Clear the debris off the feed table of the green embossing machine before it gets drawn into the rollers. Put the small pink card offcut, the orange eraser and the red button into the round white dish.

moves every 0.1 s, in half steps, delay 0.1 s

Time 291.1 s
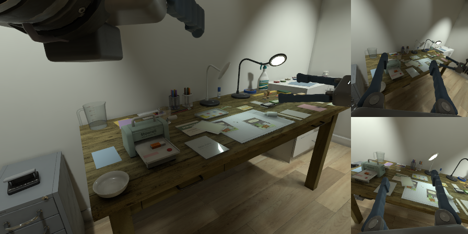C521 R596536399440507580573466559124e641571274 L491494316511507599599500489124e438523190

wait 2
R494496500500500503500
R486490503502498507500e497502506
R475484507505496513500e495504509
R465476512508494518500e492506515
R455468513511494524500e487510518
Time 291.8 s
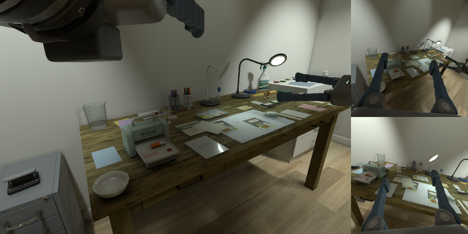C521 R594535400439505579574467559124e641571275 L491494316511507599599500489124e438523190

R447460514511494529500e484512521
R441454514510494536500e481512526
R439448517510494542500e479514529
R436444520509494549500e476514535
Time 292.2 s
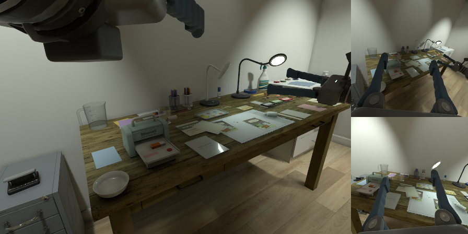C521 R585528402437488576577477560124e637573280 L491494316511507599599500489124e438523190

R434442521508494553500e473516538
R436444523504496558500e469516542
R438452527499496561500e465516544
R439460531494498563500e463516547
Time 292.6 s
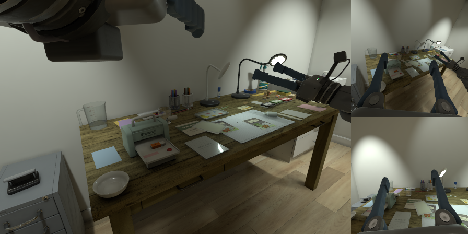C521 R574519406441466574579499562124e633576286 L491494316511507599599500489124e438523190

R439476537487500564500e460514550
R438494541479502565500
R433514544470502562500
R426536543462504557500
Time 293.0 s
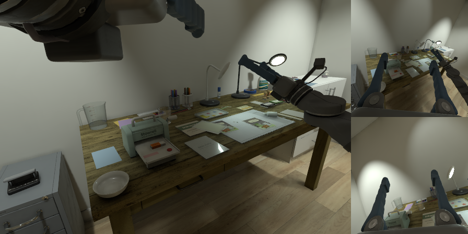C521 R565515411454454576574527561124e628578292 L491494316511507599599500489124e438523190

R416562542454504550500e466504558
R403586536447504541500e466502558
R391610525442502531500e462500557
R380628510437502521500e463498558
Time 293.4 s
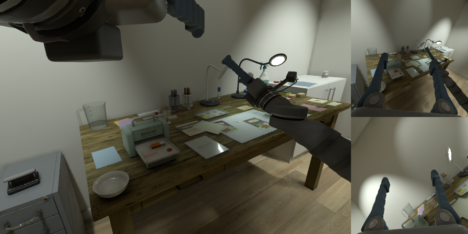C521 R550524419470463588560565547124e618579303 L491494316511507599599500489124e438523190

R374644493434500510500e463496558
R371654475432500503500e459494560
R372654468427498506500e448492560
R378644467422498518500e432490563
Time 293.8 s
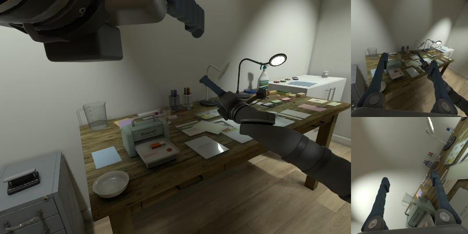C521 R532544418473490596555580524124e613579310 L491494316511507599599500489124e438523190

R382624469418500528500e421488563
R385606463419502529500e415484563
R387590451422502526500e415478561
R394576441427502520500e416476556
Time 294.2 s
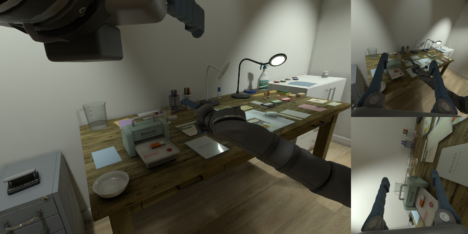C521 R512566413471528592543589486124e601577320 L491494316511507599599500489124e438523190

R401564434433502514500e422472553
R412550430439500507500e424470550
R422538429445500501500e430468547
R433526431450500498500e434466543
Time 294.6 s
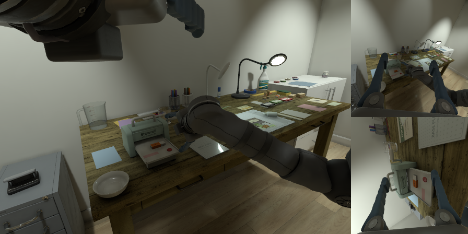C521 R494578402468560573534580450124e585572330 L491494316511507599599500489124e438523190

R445518436457498493500e440466540
R453510441464498492500e446466535
R464502448470498491500e453468530
R471498455476498491500e459470527
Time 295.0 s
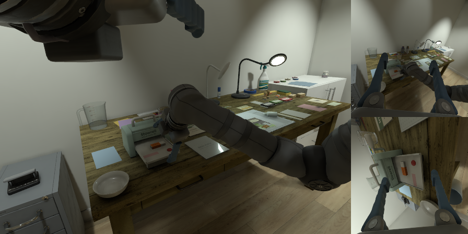C521 R485581391470576558536565433124e576567336 L491494316511507599599500489124e438523190

R477496463480498492500e464474521
R482496470484498491500e470478518
R486496477487498494500e475480515
R489494482491498495500e482484511
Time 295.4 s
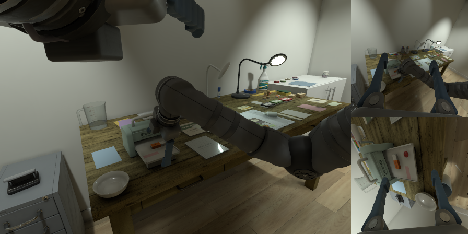C521 R481580385474583548540555427124e571563339 L491494316511507599599500489124e438523190

R495496487e488490508
R498498493497500497500
hold
hold
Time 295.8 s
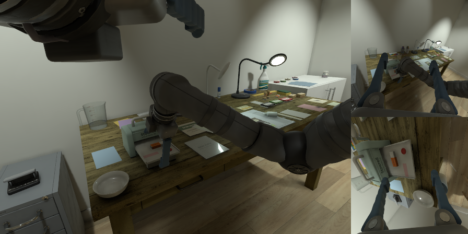C521 R480580383475585546541552425124e570562340 L491494316511507599599500489124e438523190

hold
R495516509500498500471
R488534519500498500460
R483558533500498500460
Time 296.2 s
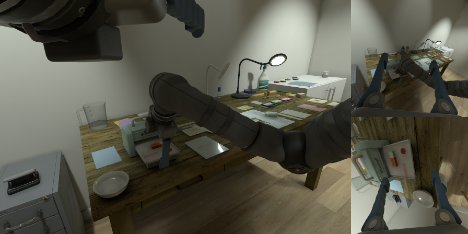C521 R479582384475586545542552425124e570561341 L491494316511507599599500489124e438523190

R479572541501498501460
R479572541501498501460
R480564536501498501460
R486550528499500501469
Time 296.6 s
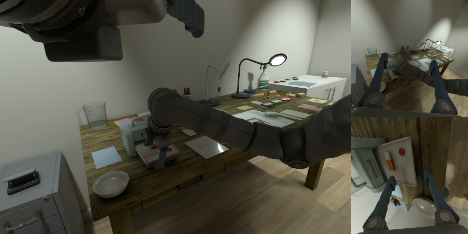C521 R476592390475585545542552426084e571560343 L491494316511507599599500489124e438523190

R491540516
R500524500
R508512485
R516508474
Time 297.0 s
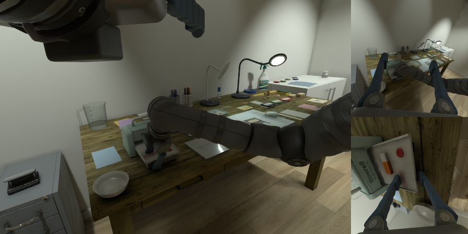C521 R475597392474585545542552426054e571559344 L491494316511507599599500489124e438523190

R518508468
R520508467
R520508467
R520508467499500499500
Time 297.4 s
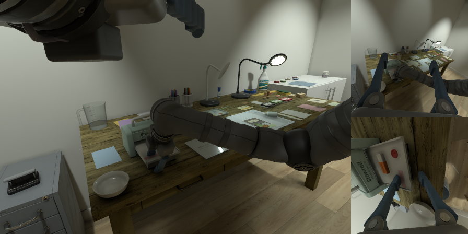C521 R477597388474585546542553426054e574561342 L491494316511507599599500489124e438523190

R518508468
R513508477
hold
hold
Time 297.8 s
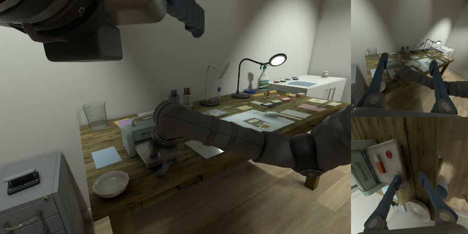C521 R480597384474585546541553426054e576564340 L491494316511507599599500489124e438523190

hold
hold
hold
R499506499504500501500
R497504503512500505497
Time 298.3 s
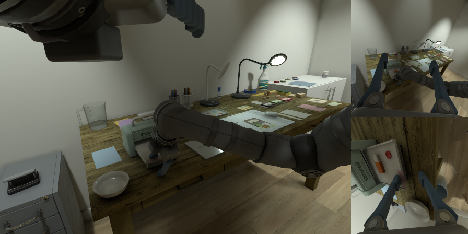C521 R480597384474585546541553426054e577564340 L491494316511507599599500489124e438523190

R496502507520500510500
R492498512526498516500
R491496516531498517500
R489492515531498517500
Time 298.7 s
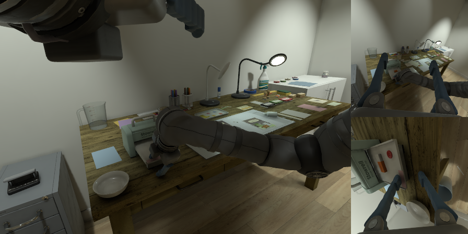C521 R479597385469577556538564433051e581565341 L491494316511507599599500489124e438523190

R492494512526498516500
R495494509520498513500
R497496503
hold
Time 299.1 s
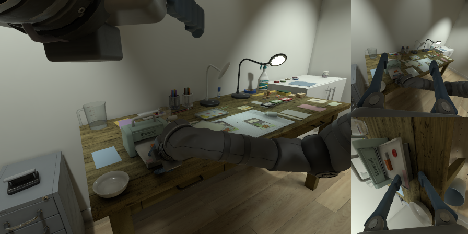C521 R478596387462566565533575443051e585565341 L491494316511507599599500489124e438523190

hold
R500500500500500500460
R500500500500500500460
R500500500500500500460
hold
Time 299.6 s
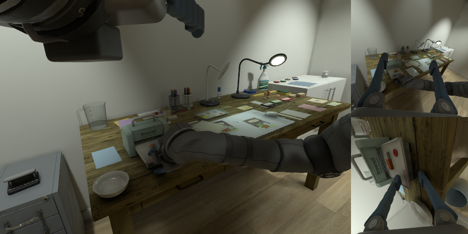C521 R478596387462564566532576444051e585566341 L491494316511507599599500489124e438523190

hold
R500500500500500500467
hold
hold
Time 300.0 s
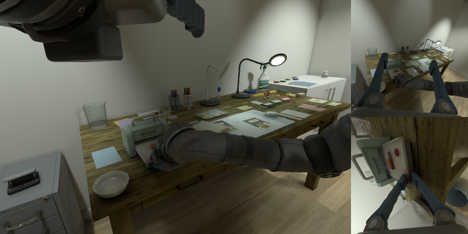C521 R478595387461564566532577444012e585565341 L491494316511507599599500489124e438523190

hold
hold
hold
hold
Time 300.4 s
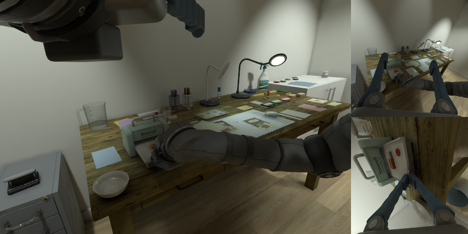C521 R478594387461563567531577445000e585565341 L491494316511507599599500489124e438523190

R501494499494496495500
R500472494491490492500
R488448486487480488500
R472430474484474485500
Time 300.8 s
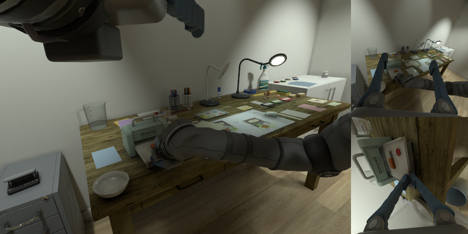C521 R478594387461566565534575444000e585565342 L491494316511507599599500489124e438523190

R443444459481470482500
R417470440479468481500
R399490430479468481500
R390500424479468481500
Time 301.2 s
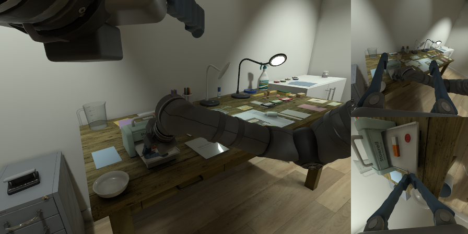C521 R470585381459575552549566443000e577561344 L491494316511507599599500489124e438523190

R393508427481468482500
R402512432482470484500
R422516446487476488500
R444514460488482492500
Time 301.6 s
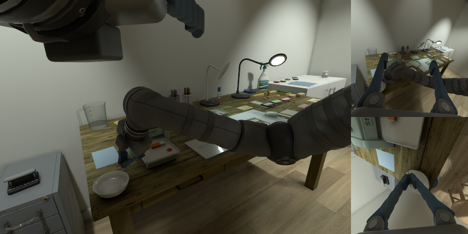C521 R453586369459584536565554447000e559555342 L491494316511507599599500489124e438523190

R468512476
hold
hold
hold
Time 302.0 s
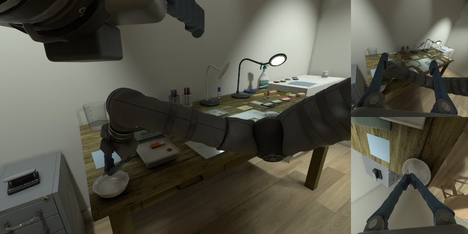C521 R446588364460587528571549450000e552552340 L491494316511507599599500489124e438523190

hold
R500518500
R499536499
R499556499
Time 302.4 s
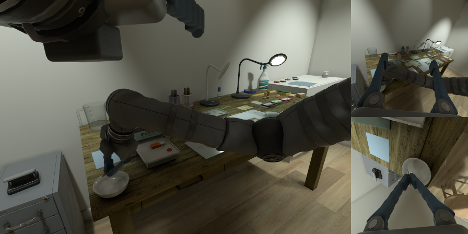C521 R446590364460587528571549449000e553552340 L491494316511507599599500489124e438523190

R497562497500500500510
R499558499500500500507
R499546499
R500528500
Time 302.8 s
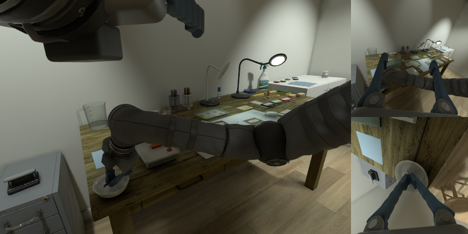C521 R445599364460587528571549449000e553554338 L491494316511507599599500489124e438523190

hold
hold
hold
hold
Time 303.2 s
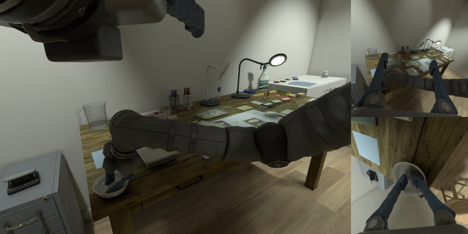C521 R445601364460587528571549450013e554555338 L491494316511507599599500489124e438523190

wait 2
R500476500501498499500
R500452500503494497500
R500426500508484491500
R502418504513474485504
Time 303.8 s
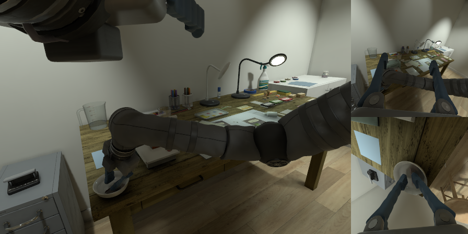C521 R445597364460587528573549451013e553553339 L491494316511507599599500489124e438523190

R511422515519468479500
R521434527519464476512
R536456546520462475500
R547474562519462476520
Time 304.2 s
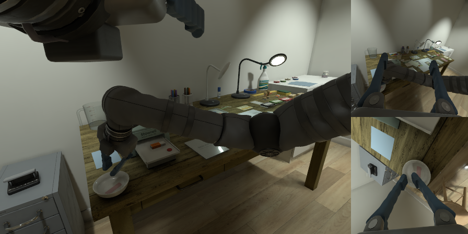C521 R447584366465589530585544470020e551548344 L491494316511507599599500489124e438523190

R557490574519460476500
R562496578520462478509
R565500581522462476500
R563502582522462476508
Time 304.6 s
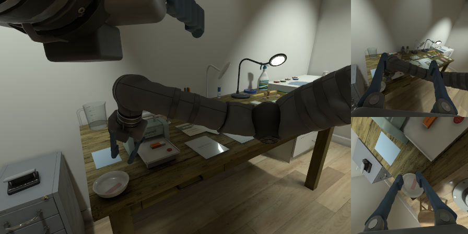C521 R456582378469589533594534494042e558545352 L491494316511507599599500489124e438523190

R563502582519462476500
R563502582519462476509
R563502582519462476500
R563500582520462478508
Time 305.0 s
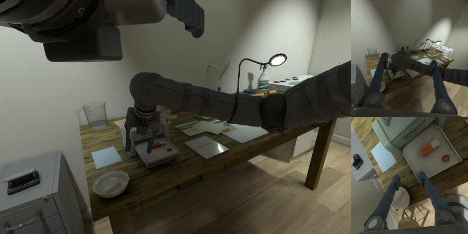C521 R465583389473589536596523515059e564542357 L491494316511507599599500489124e438523190

R562500581520462478500
R559500575519464479503
R547502562516472482500
R535502545512480487500
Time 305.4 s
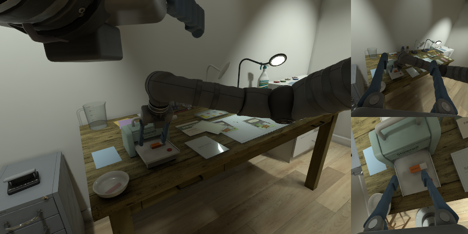C521 R476583404476588542592506540070e574538364 L491494316511507599599500489124e438523190

R520500526507488493500
R511500515
hold
hold
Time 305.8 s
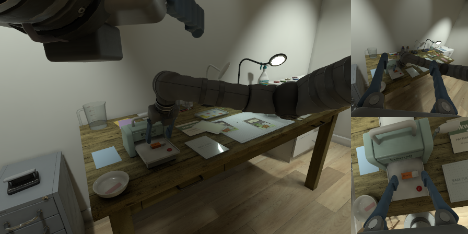C521 R480583409477587543589500546070e576537365 L491494316511507599599500489124e438523190

hold
R493510507500498500500
R488522516500496500500
R484532521500494500500
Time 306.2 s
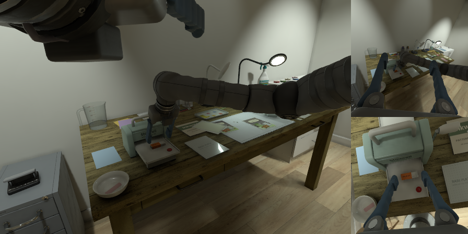C521 R479584410477587543588500547070e575537365 L491494316511507599599500489124e438523190

R487538520500494500500
R489534515
R493530510
hold
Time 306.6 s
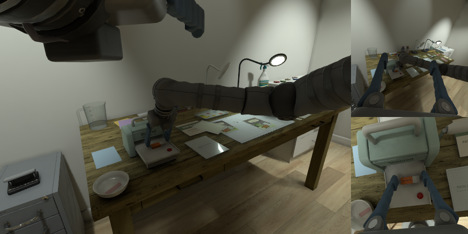C521 R477590413476587542587500549070e574538364 L491494316511507599599500489124e438523190

R499510501
hold
R500502500500500500487
hold
hold
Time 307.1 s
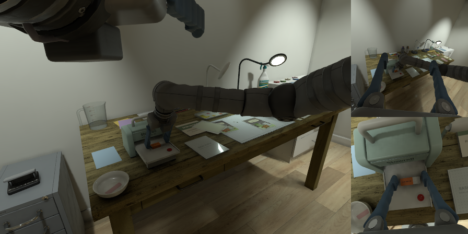C521 R477591413476587543587500550070e573538364 L491494316511507599599500489124e438523190

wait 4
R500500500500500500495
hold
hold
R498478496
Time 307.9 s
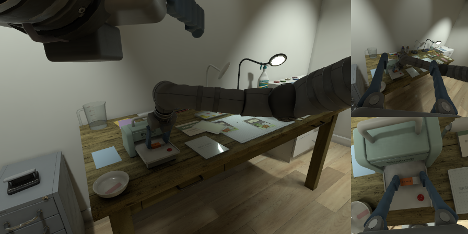C521 R477591413476587542587500550061e573538364 L491494316511507599599500489124e438523190

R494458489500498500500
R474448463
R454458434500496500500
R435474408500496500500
